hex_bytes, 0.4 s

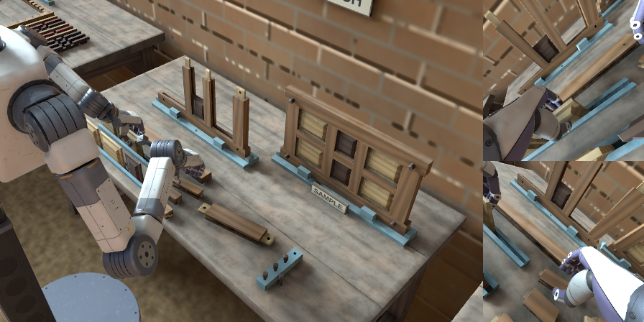R -175 1043 1109, -10 99 7, 52 -1 85, 37, tips 15 21 124, 21 73 125, 4 73 125, -13 74 122, -27 76 109. L -357 1040 1277, 0 100 0, -76 0 -65, 12, tips 15 -33 124, 21 -60 124, 5 -59 125, -13 -58 122, -28 -58 110. Base. Camera 1098, 0 66 75, 100 -1 0

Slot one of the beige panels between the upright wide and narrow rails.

8008008008008008009D88008008008008008008008008008008008008008008008037FD71A800800800FFF800800800800800800800800800800800800800800800800800800
